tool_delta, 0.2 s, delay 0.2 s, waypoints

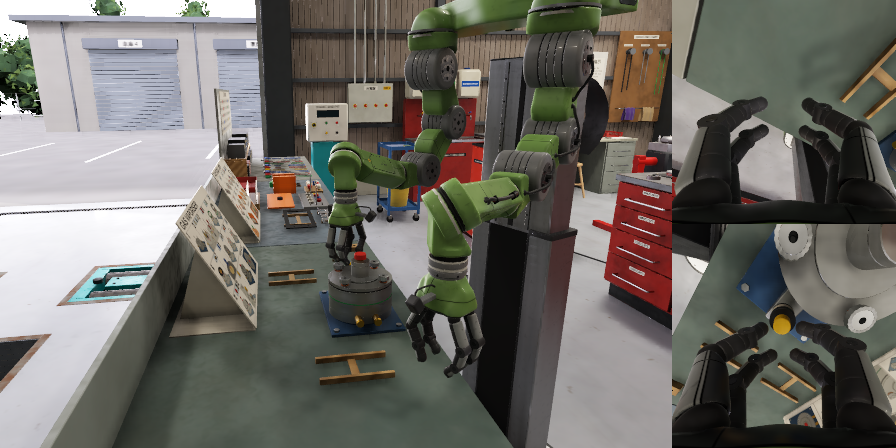R 22 411 1121, 0 100 0, -61 0 -79, 30, tips 18 -25 146, 18 21 146, -18 14 147, -18 -16 146. L 171 419 658, 0 100 1, -65 0 76, 37, tips 19 27 146, 18 -26 147, -18 -26 147, -18 27 146. Base. Camera 519, 0 28 96, 100 1 0

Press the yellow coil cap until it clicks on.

R500500499500500498498t500502500i500501501m500508500r500495500 L500500500500500500501t500500500i500499500m500501500r500500500 B500501500
